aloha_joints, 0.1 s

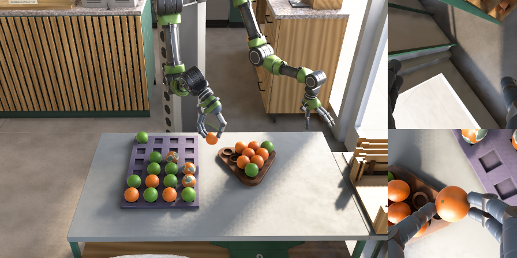R joints 23 11 117 27 -79 133, 589 -384 878, 32 -18 -93, -87 -45 -21, 40, tips 0 -29 145, 12 27 146, -12 28 146. L joints 0 25 72 0 -102 0, 687 221 704, 57 0 -82, -82 0 -57, 126, tips 0 75 145, 12 -74 147, -12 -74 147. Torso joints 510. Camera 1500 -1181 1781, -64 50 -59, 62 79 -1
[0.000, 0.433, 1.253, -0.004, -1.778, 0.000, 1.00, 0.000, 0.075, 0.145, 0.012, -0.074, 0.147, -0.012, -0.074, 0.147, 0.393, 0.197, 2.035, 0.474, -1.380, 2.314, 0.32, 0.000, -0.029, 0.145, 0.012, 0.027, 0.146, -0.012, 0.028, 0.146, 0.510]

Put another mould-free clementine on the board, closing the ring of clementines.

[0.000, 0.433, 1.254, -0.003, -1.779, -0.001, 1.00, 0.000, 0.075, 0.145, 0.012, -0.074, 0.147, -0.012, -0.074, 0.147, 0.308, 0.280, 1.900, 0.429, -1.237, 2.473, 0.20, 0.000, -0.023, 0.144, 0.012, 0.023, 0.146, -0.012, 0.022, 0.145, 0.510]
